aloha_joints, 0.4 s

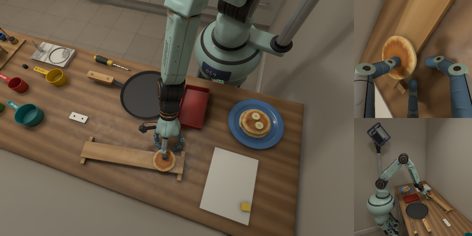R joints 8 34 122 130 21 26, 539 -10 29, 56 19 -81, -76 -26 -59, 52, tips 0 -35 147, 29 17 147, -29 17 146. Torso joints 312. Base. Camera 656 128 723, -33 -22 -92, -48 88 -4
[0.140, 0.599, 2.124, 2.272, 0.370, 0.450, 0.37, 0.000, -0.035, 0.147, 0.029, 0.017, 0.147, -0.029, 0.017, 0.146, 0.312, 0.000, 0.000, 0.000]

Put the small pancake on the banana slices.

[0.156, 0.584, 2.166, 2.296, 0.393, 0.408, 0.37, 0.000, -0.034, 0.146, 0.029, 0.017, 0.146, -0.029, 0.016, 0.146, 0.312, 0.000, 0.000, 0.000]
